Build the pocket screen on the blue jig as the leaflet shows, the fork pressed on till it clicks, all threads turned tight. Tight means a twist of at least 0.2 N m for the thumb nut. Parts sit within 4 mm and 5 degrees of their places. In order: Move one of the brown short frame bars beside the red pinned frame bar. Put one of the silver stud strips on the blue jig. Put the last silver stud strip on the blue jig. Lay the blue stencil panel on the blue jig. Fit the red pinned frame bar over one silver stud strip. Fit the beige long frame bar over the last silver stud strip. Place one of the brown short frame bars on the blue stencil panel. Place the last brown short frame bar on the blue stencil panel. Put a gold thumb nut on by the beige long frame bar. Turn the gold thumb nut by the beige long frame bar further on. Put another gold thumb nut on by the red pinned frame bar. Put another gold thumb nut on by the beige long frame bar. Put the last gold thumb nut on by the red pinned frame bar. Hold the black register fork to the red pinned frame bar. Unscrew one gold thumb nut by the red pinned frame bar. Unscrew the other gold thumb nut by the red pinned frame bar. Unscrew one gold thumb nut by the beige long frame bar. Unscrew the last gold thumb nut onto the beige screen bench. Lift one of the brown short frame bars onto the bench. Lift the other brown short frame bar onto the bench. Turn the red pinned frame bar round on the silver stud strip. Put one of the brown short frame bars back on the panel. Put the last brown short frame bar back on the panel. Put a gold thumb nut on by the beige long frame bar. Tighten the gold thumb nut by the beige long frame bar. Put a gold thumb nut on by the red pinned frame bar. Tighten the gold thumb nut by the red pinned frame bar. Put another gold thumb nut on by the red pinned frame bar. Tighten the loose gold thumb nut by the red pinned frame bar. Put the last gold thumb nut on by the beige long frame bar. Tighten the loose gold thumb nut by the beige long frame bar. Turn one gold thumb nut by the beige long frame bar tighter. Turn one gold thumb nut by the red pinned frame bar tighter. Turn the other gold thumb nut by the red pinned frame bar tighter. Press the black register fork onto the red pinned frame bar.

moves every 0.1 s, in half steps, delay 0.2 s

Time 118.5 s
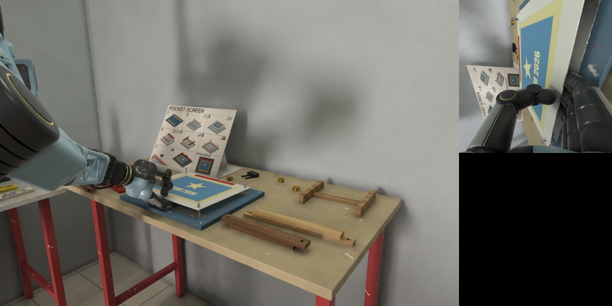C514 R450590504554546570471589464000t500520643i530531681m500531682r470531682e428513350

R482500478
R475500469
R473500469
R475500471t500495501i500495501m500495501r500495501
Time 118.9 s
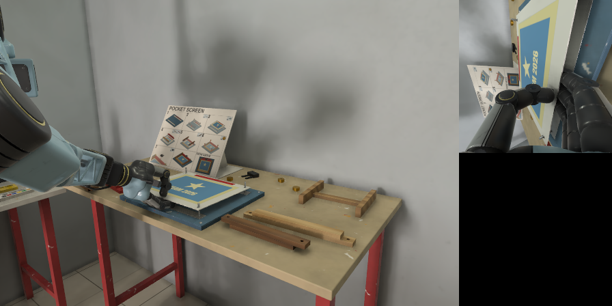C514 R449590501554546570471589464000t500519646i530531681m500531682r470531682e426513348

R479500475t500496501
R481500476t500496502m500497501r500497501
R482500478t500499501i500499500m500499500
Rt500500498
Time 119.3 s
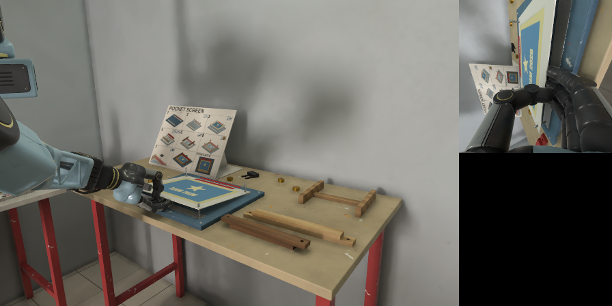C514 R444590496554546570471589464000t500517646i530528682m500528683r470528683e420511343

Rt500500498
R500500500i500502499m500502499r500502499
Rt500500498i500505499m500505499r500505499
Rt500500499
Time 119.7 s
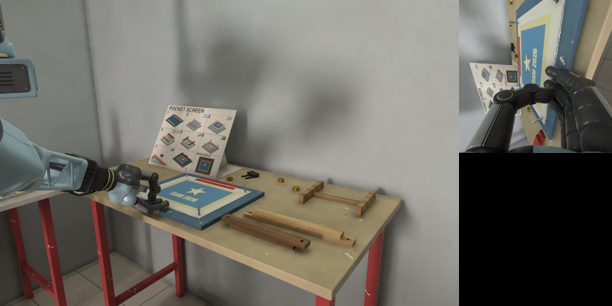C514 R442590493554546570471589464000t500516645i530527682m500527683r470527683e416510340

R498500498i500504499m500505499r500505499
R495500493t500500501i500503499m500504499r500504499
R489500489t500500502i500501499m500502499r500503499
R487500486t500500502i500500498m500500498r500501498
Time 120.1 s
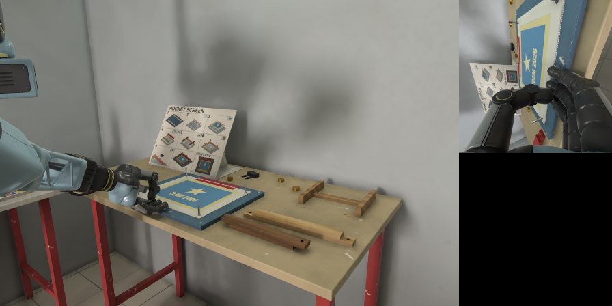C514 R442590493554546570471589464000t500516644i530532681m500532681r470532682e416510340

R489500487t500500502r500499498
R493498489i500498498m500499498r500498498
R495500491t500500498m500498498r500497498
Rt500500498m500498499
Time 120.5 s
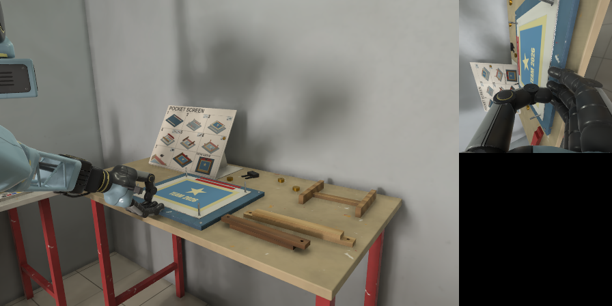C514 R440590490554546570471589464000t500516646i530532679m500533679r470533680e413509338

hold
Rt500500499
hold
R500494502t500488516i500490500m500490500r500490500
R504476504t500461530i500494500m500494500r500494500
R509462511496500502500t500456529i500499500m500498500r500499500
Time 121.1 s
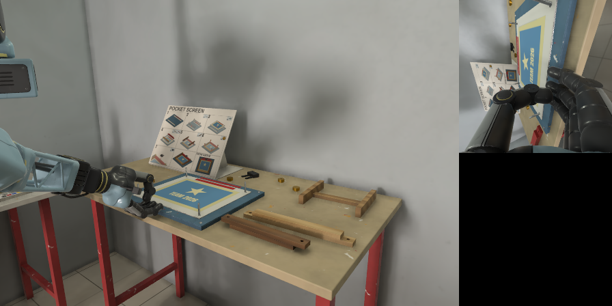C514 R439590490554546570471589464000t500517644i530530678m500531678r470530678e412509337

R517466526489502505500t500464517i500506500m500506500r500506500e569478530
R525478541481502508500t500477506i500507500m500507500r500507500e602484560
R528484550477504507500e620486578
R529486548475506509500
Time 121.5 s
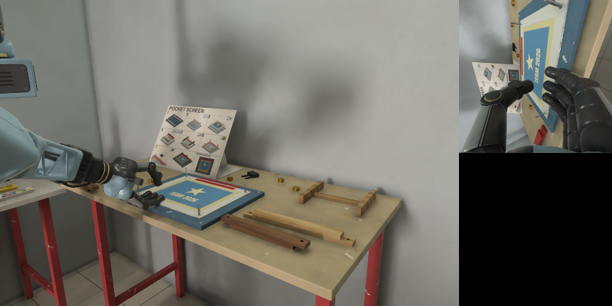C514 R441584492554549569470587462024t500480674i530527678m500527678r470527678e419504339

R525490543473506511500t500497499
R521494541471506511500
R521498541469506510500
R523498541469508510500
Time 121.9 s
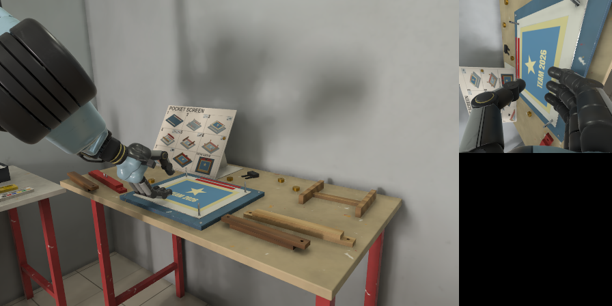C514 R447582502551565556462576447041t500468676i530532678m500532678r470532678e448499362

R525498545467508510500
R522498551465508510500
R522498553464508512500
R519496559465508510500
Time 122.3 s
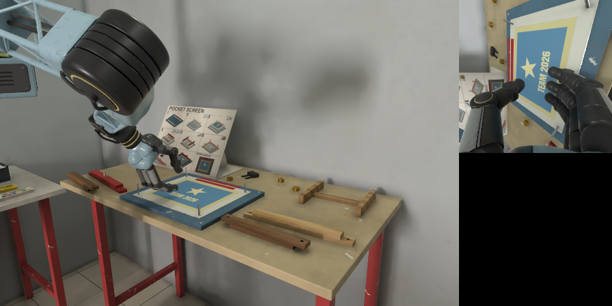C514 R451582510548579538455560434042t500466676i530532678m500532678r470532678e466494386

R504496571469500508500
R486498587473492507500
R464500586477478503500e530492642
R439500575478456497500e525476628
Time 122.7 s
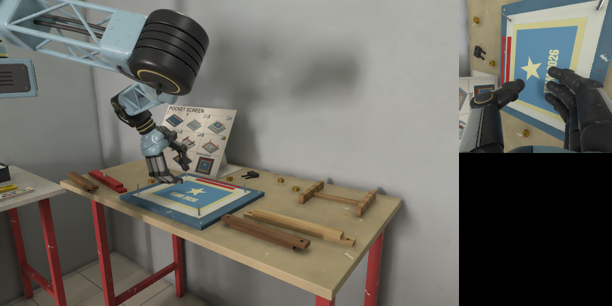C514 R454581520544588520450542425042t500466676i530532678m500532678r470532678e475491407

R423500555479438493500e517464617
R421498541479432491500e512454606
R426500534479432491500e509448598
R430500530477432491500e504444599
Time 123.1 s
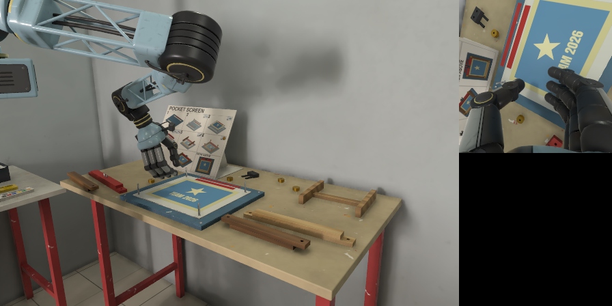C514 R443582535540590517473529408042t500466676i530532678m500532678r470532678e481487434

R432500528477432489500e499450598
R434498527479434489500
R436498527479434489500
R441498525479434488500
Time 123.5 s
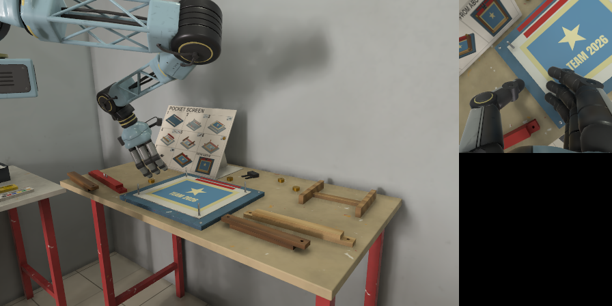C514 R428582542538590521521514403042t500466676i530532678m500532678r470532678e482477455

R441500525477432487500e476448600
R441500525477432487500e473452593
R441500525479434488500
R439500525482434486500
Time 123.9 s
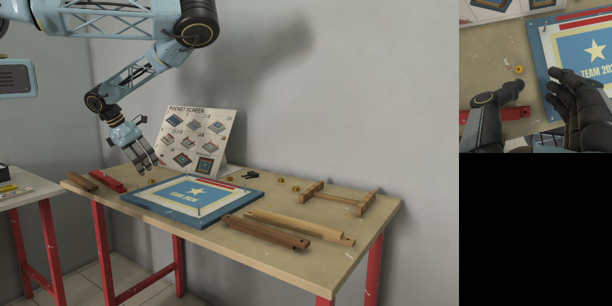C514 R415582547536590525564496423042t500466676i530532678m500532678r470532678e478466475

R439500525482432486500
R439498525479432489500e454446583
R438498527477434493500e453446575
R438498527474434497500e449438571
